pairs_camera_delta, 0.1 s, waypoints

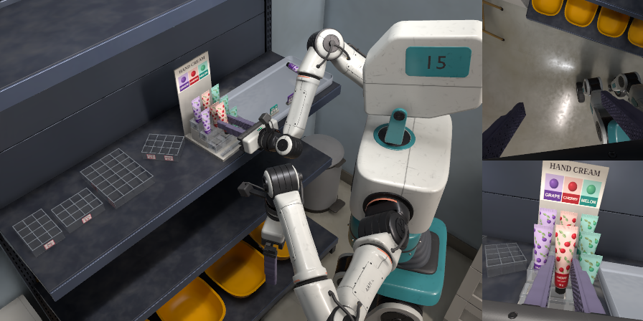R -49 -122 1527, -71 -33 62, 68 -54 50, 27. L 91 225 1154, 4 71 70, 33 -67 66, 128. Base. Camera 2079, -4 -71 -70

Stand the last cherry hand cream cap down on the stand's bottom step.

R: position x=-5 y=-2 z=+5 rotation rx=-0.3 ry=+0.1 rz=-0.3 grip=-10 | L: position x=+1 y=+1 z=-1 rotation rx=+0.1 ry=+0.0 rz=+0.0 | base forward=+0 left=+0 turn_left=+0.0
